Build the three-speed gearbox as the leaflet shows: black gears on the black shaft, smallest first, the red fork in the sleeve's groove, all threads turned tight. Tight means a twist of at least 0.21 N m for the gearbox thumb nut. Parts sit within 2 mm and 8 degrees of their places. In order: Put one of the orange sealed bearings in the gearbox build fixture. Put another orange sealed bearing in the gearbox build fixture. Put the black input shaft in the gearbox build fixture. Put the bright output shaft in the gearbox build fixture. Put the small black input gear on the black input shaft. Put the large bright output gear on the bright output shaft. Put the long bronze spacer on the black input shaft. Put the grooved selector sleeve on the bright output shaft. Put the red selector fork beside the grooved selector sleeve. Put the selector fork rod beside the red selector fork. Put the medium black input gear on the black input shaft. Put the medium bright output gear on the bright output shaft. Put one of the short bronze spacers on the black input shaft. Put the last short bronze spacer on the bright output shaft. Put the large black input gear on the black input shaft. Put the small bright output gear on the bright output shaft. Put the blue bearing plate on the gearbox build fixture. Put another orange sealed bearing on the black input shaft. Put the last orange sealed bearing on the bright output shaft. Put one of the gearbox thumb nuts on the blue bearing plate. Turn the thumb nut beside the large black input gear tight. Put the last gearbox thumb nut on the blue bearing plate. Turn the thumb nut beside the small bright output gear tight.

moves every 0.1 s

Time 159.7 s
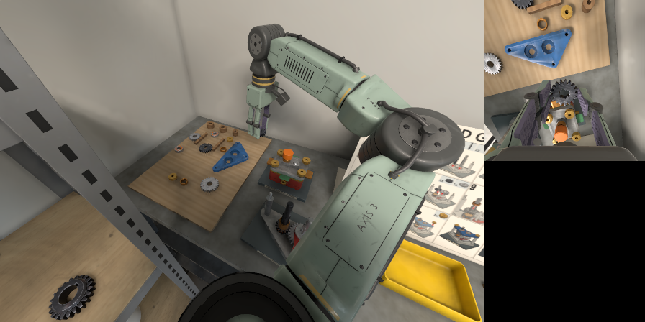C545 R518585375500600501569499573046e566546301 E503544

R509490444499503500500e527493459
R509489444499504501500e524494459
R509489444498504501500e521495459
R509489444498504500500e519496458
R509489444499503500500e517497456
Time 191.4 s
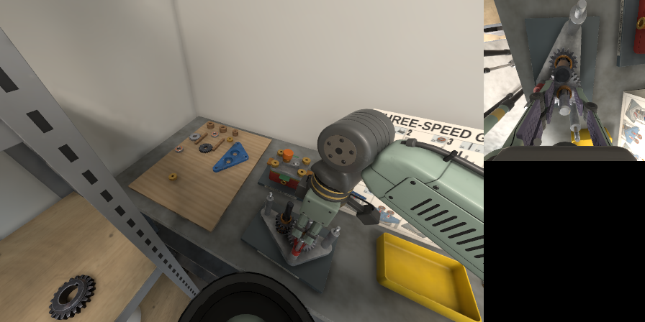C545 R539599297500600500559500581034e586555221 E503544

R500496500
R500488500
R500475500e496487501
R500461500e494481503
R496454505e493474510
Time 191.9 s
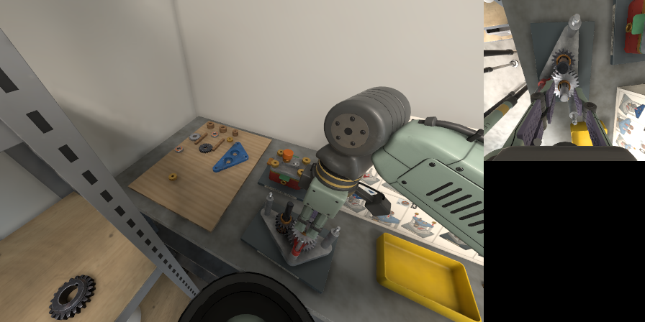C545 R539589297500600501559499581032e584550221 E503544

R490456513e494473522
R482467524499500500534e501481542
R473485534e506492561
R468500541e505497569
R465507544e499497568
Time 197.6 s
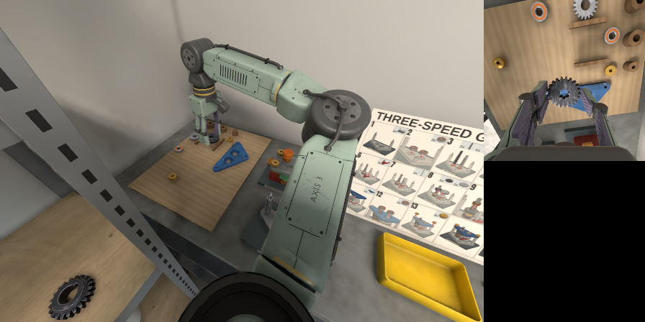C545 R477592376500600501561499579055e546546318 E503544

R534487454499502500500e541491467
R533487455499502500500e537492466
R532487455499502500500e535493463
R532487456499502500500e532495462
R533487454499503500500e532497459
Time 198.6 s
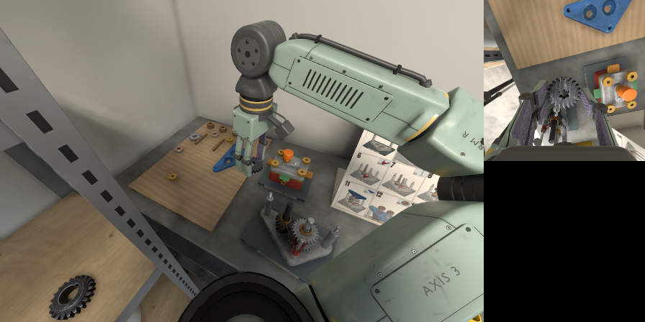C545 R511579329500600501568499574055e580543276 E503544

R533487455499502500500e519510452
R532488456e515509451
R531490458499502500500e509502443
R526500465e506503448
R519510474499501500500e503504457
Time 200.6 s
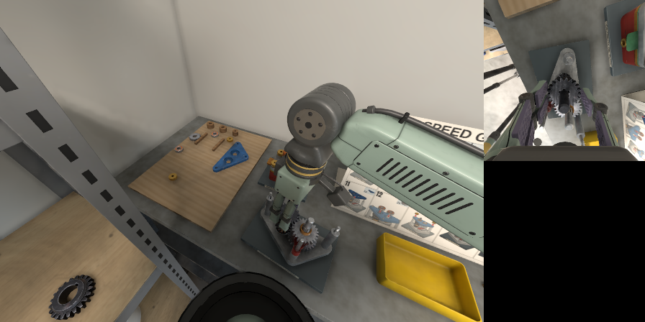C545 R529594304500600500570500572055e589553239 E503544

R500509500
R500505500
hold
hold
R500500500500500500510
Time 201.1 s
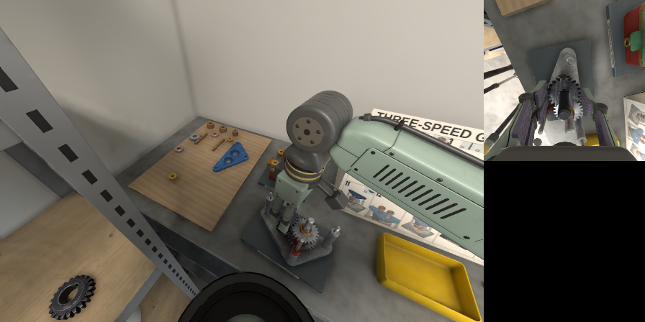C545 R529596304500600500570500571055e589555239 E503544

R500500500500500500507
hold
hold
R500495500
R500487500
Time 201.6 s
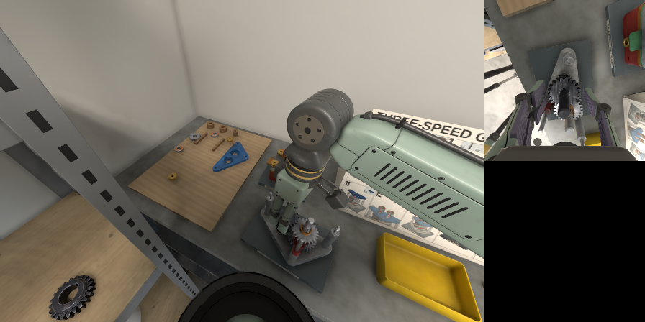C545 R529595304500600500570500571063e589554239 E503544

R496479506
R489474515e493477520
R480480527e490472534
R471491538500499500500e487473548
R466501546e485480559
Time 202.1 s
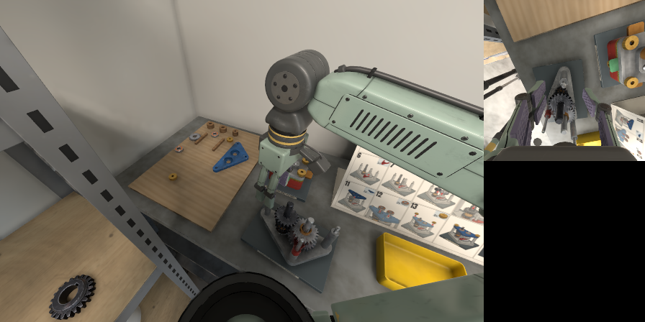C545 R520586317500600500569500572063e585544253 E503544

R465504549e485495567
R464505549501499500500e482501567
R465504548e480507563
R465504548501499500500e476510561
R464505549e471507556
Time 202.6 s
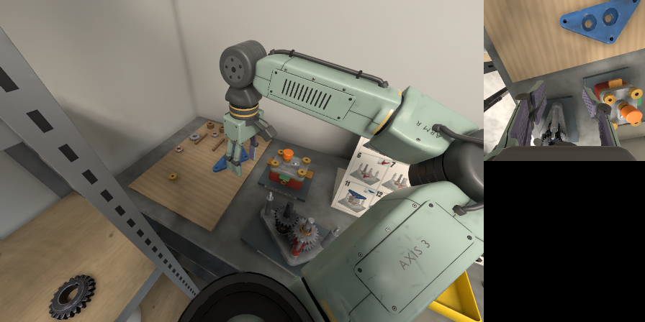C545 R502588342500600499568500573063e575543287 E503544

R464506548501499500500e467500548
R464505548e464499544
R464504549501499501500e462501542
R465505548501499501500e461503538
R465505549e458505536
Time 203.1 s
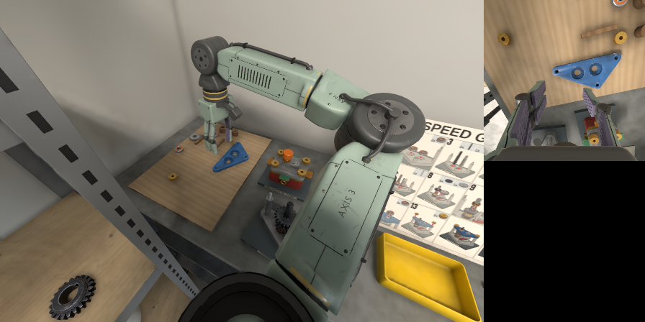C545 R484590367500600499567501574063e556544310 E503544

R464505549501499500500e455507534
R464505549e452508532
R465505548502499500500e450508528
R466505548502499500500e447510525
R466505548501499500500e440511523
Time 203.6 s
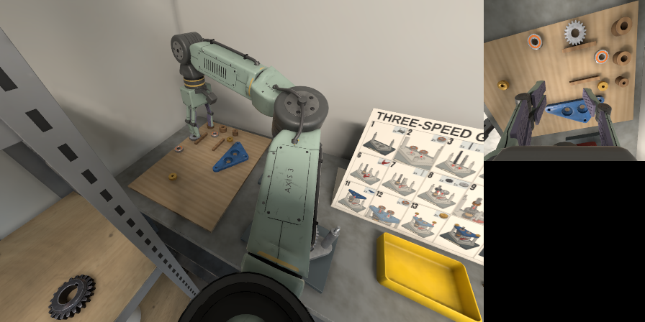C545 R465592392500600499566501575063e529548326 E503544

R467508547501499500500e437513519
R468513545e433515514
R472521539501499500500e435517508
R480530527
R489533517
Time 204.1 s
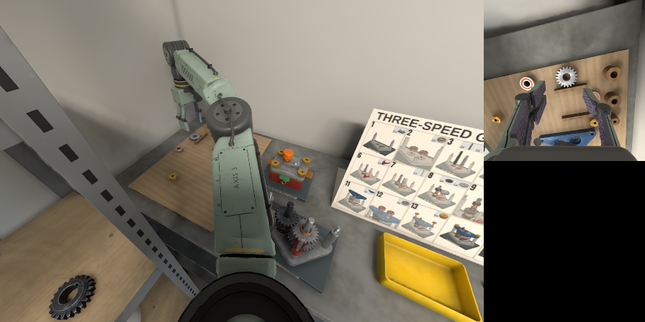C545 R452602410500600499565501576063e497556333 E503544

R496528509
R499518504
hold
hold
hold
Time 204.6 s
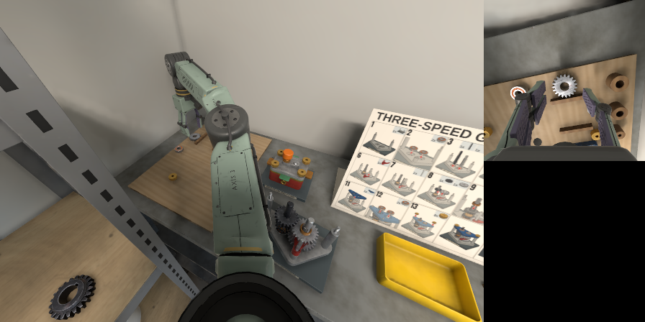C545 R451608412500600500565500576063e495560334 E503544

R501506501
R501512501
R501518500
R500518500
R500514500
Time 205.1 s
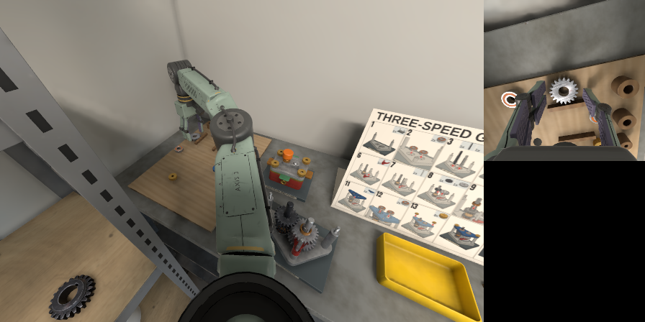C545 R451615412500600500565500576063e497563335 E503544

R500509500
hold
hold
R500500500
R500500500500500500479
hold
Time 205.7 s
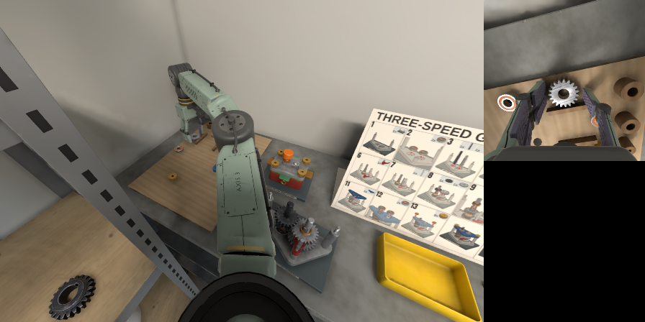C545 R451616412500600500565500576060e498564335 E503544

hold
hold
hold
hold
hold
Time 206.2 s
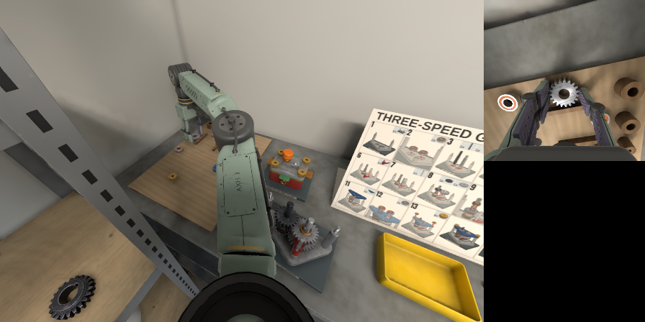C545 R451616412500600500565500576050e498564335 E503544

hold
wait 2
R500492500
R501482499e498488497
R503466496501499500500
R507455491
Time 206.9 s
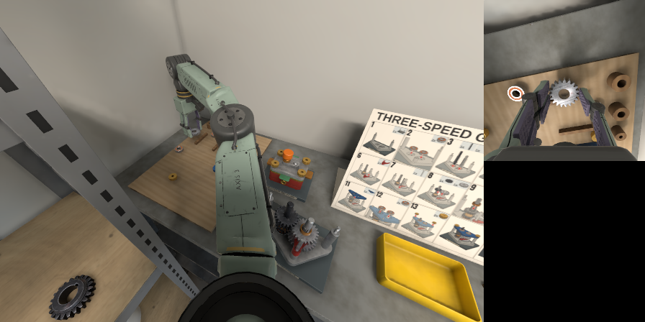C545 R452607411500600501564499576050e498560334 E503544

R516456480500499500500
R525467468e552474490
R532478460499499500500e565477485
R535485456499498500500e563481482
R535489455e558485479
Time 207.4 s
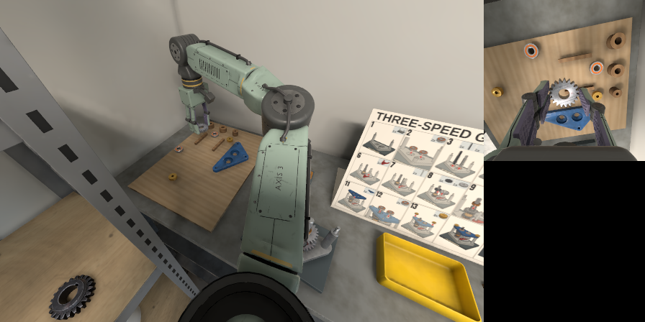C545 R466593393501600502563498578050e524548328 E503544

R535489455498499500500e554487475
R534489455498498501500e549488473
R535489454e549497473
R536490454499498500500e547506475
R536490455e543505472
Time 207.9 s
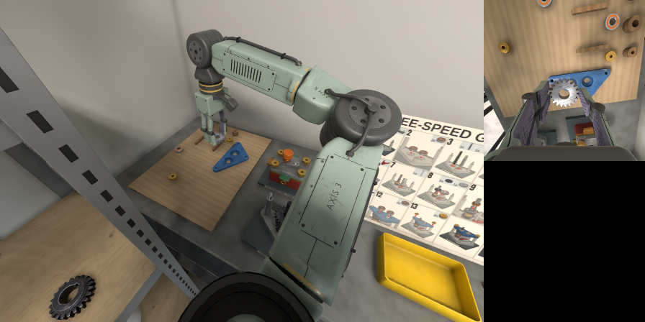C545 R484588369500600502560499580050e551544314 E503544

R536489456499499500500e539500468
R535489455499498500500e537498464
R535489455e535499462
R535490454498498500500e533501460
R536489455e531500457
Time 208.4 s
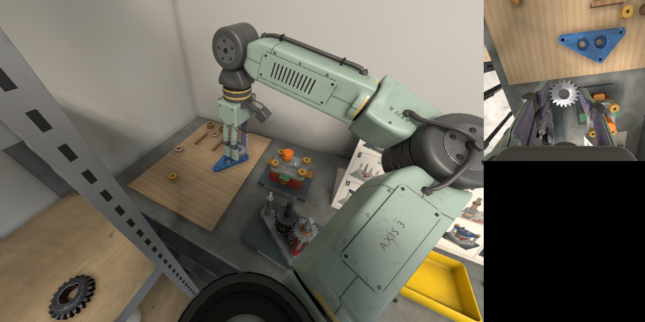C545 R502582346500600501558499581050e570544295 E503544

R536489455499498500500e528497452
R535489455e526500451
R534489455499498500500e524507453
R534489456e521512455
R536489455499498500500e518508446
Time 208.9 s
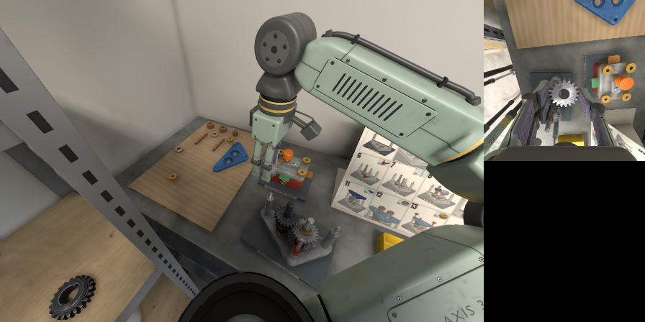C545 R520576323500600501556499583050e583546270 E503544

R536489456e512500438
R535490456499499500500e506497433
R534495456499499500500e501498430
R532503459499499500500e497502431
R524515469499499500500e496506443
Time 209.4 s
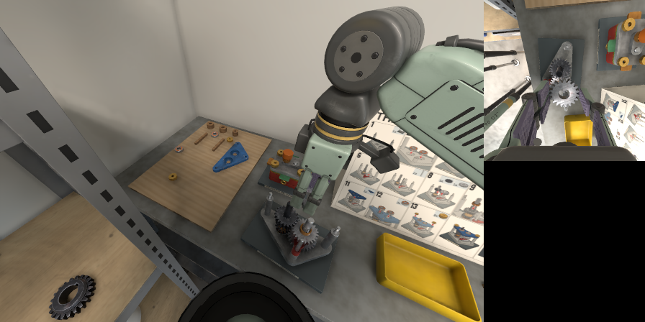C545 R537575301500600501554499584050e586547235 E503544

R515526480499499500500e495507459
R507525491e495502474
R503517497e496499485
R501508499e497498493
Re499499497
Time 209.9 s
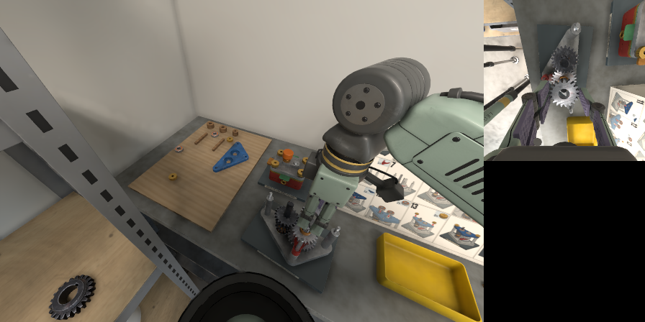C545 R540584297500600500554500584050e584548222 E503544

hold
hold
R499503500
R499506500
R499509500
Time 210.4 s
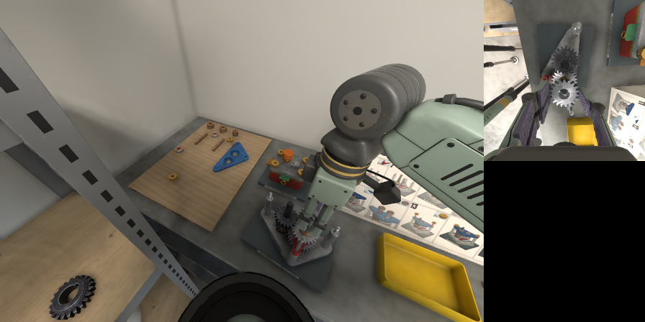C545 R539586297500600500554500584050e584549222 E503544

R500511500
R500515500e502507497
R500518500e502508497
R500516500e502507497
R500512500e502505498
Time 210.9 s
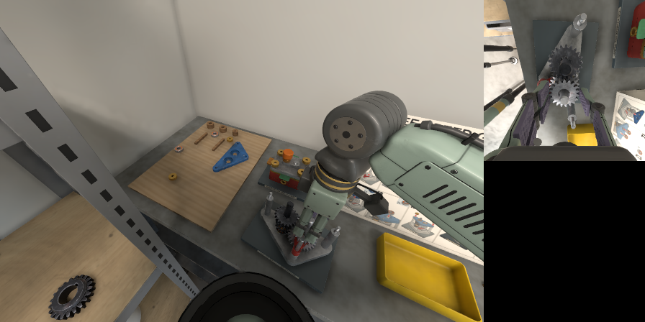C545 R539594297500600500554500584050e585552221 E503544

R500509500e501503499
R500507500
R500504500
hold
hold
R500501500500499500510
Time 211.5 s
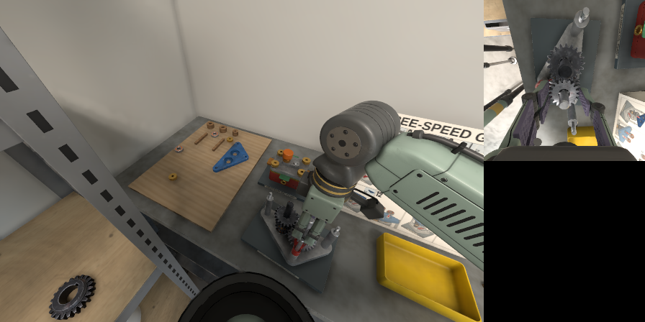C545 R539596297500600500554500584050e585553221 E503544

R500501500500499500507
hold
hold
R500495500
R500487500
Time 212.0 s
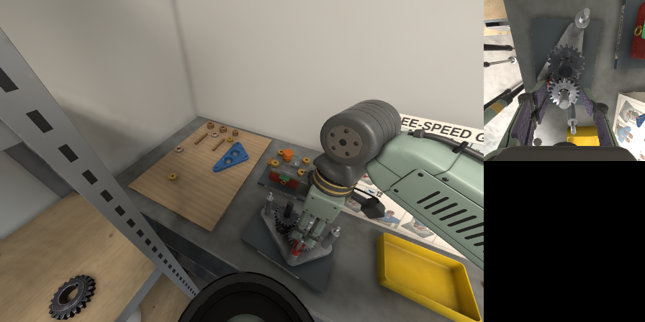C545 R540595297500600500553500585057e585553221 E503544

R499473501500499500500
R499458503500495500500e496482508
R495453511500490500500e496477520
R488457524500485500500e498475537
R482472536500481500540e501482553
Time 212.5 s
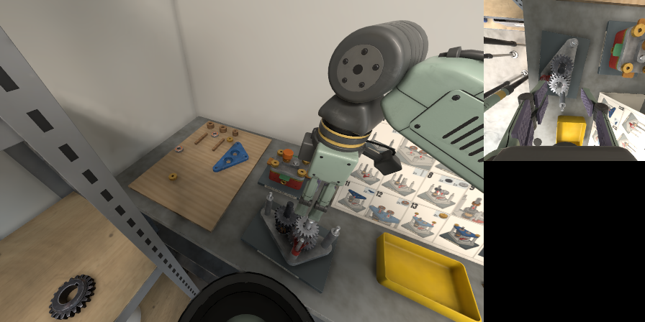C545 R536575304500600501539499592057e584545230 E503544

R479486544500480500540e503491563
R478498545500480500540e501498562
R479503543500480500540e497499555
R480506541500480500536e494500550
R480508540501479500500e493503548
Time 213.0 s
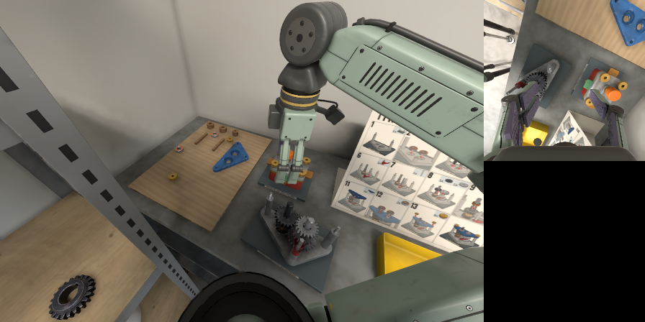C545 R526575326500600499503501600089e584542260 E503544

R481510539501479500500e492506545
R482511538501480500500e491509543
R482513537501480500500e490510540
R482515537501480500500e489511538
R483516537501480500500e487511537
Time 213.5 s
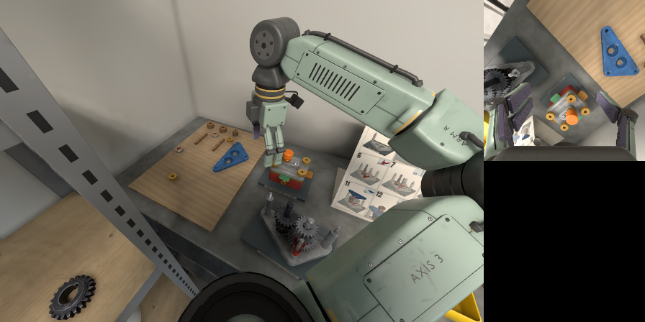C545 R516581345500600499467501595104e578546282 E503544

R483516537501480500500e485512536
R482516537501480500500e484512534
R482517538501480500500e482513534
R481517539501479500500e481514533
R481518540501480500500e478513533
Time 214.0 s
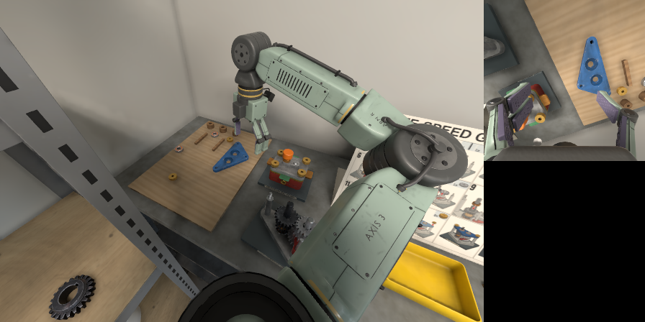C545 R507589365500600499436500577104e569552301 E503544

R481521540501480500500e477514531
R481528540501480500500e477517529
R485534533501481500500e482519523
R489538523501484500500e490521515
R494534512501488501500e497519508
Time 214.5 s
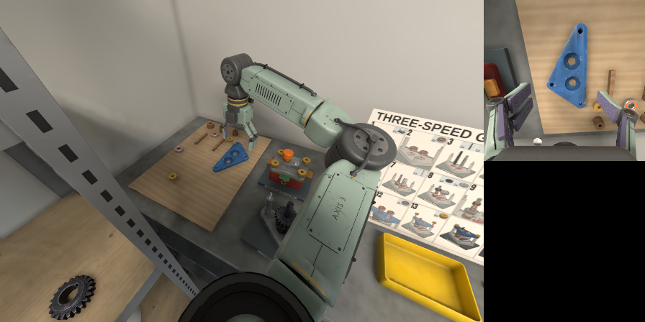C545 R499604381500600499415500553104e559560315 E503544

R498526505501492500500e501514503
R500515502501496500500
R500506500
hold
hold
hold
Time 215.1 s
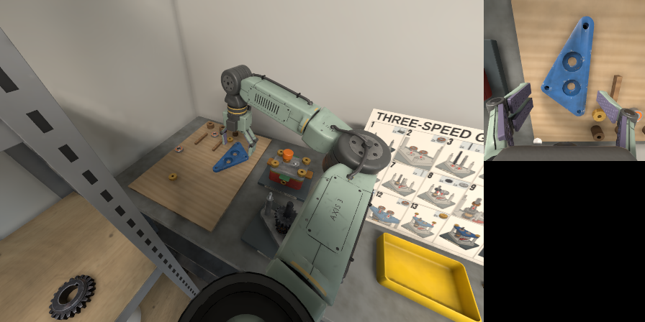C545 R499610381500600500412500548104e559564315 E503544

Re500485496
Re498470493
Re496463491
R500500500e493463491
Re491465491
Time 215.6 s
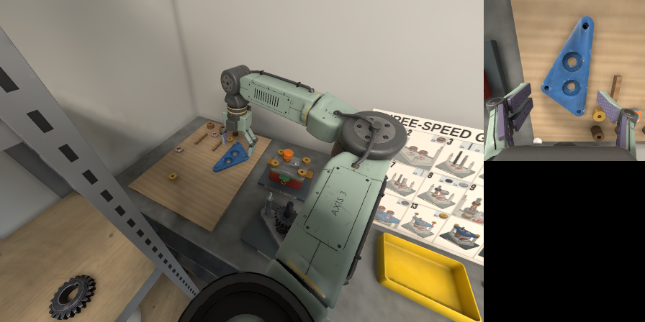C545 R499610382500600500412500548104e557551312 E503544

Re489466492
Re487468492
Re488474493
hold
hold
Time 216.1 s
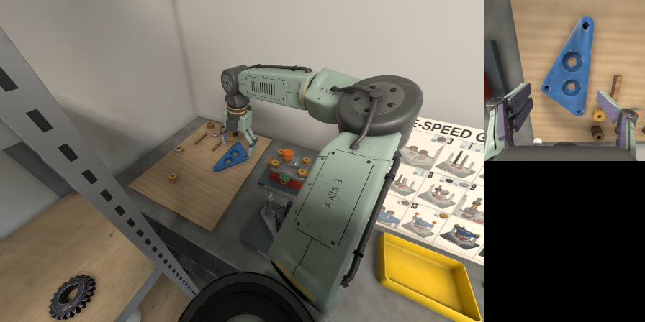C545 R499609382500600500412500548104e552537309 E503544

hold
R501506500
R501512500e505511504
R500517500e508518506
R500518500e509522506
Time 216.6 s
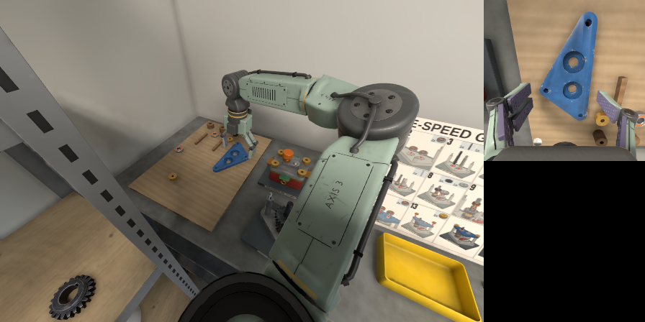C545 R499614382500600500412500548104e554541310 E503544

R500514500e507520505
R500509500e505515504
hold
hold
hold
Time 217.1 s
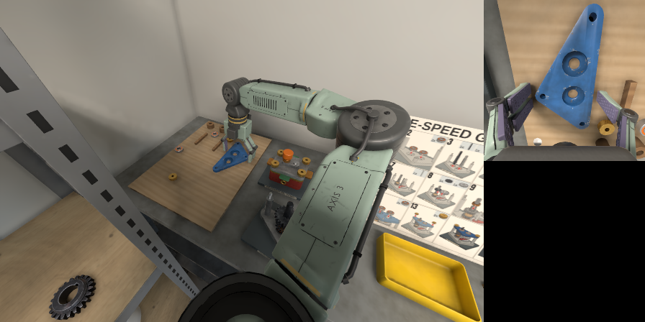C545 R499618382500600500412500548104e556547312 E503544

R500500500500500500477
Re502506501
hold
hold
hold
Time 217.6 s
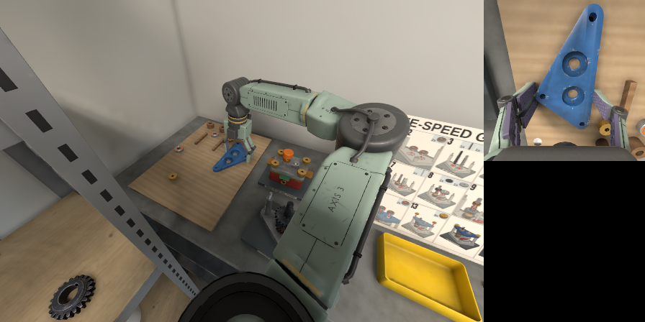C545 R499618382500600500412500548090e557549312 E503544

hold
hold
hold
hold
hold
R500492500500501500500e502505501
